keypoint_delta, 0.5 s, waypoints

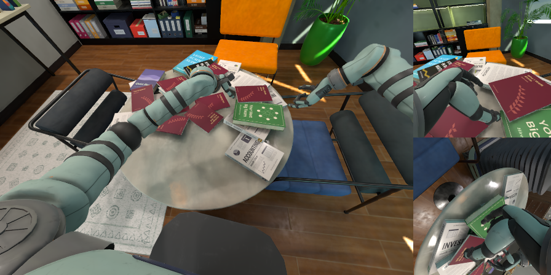R 321 413 422, -36 61 70, -53 49 -70, 41, tips 13 3 104, 13 76 105, 5 37 63. L 81 429 492, 62 78 5, 9 0 -100, 41, tips 13 -3 104, 13 -76 105, 5 -36 62. Base. Head 13 46. Camera 1264, -5 86 52, 100 5 0

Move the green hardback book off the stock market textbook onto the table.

R502500505521517493510501505t500501500i500501500m500501500 L500500500499500504500500496t500500500i500500500m500500501 B500500500
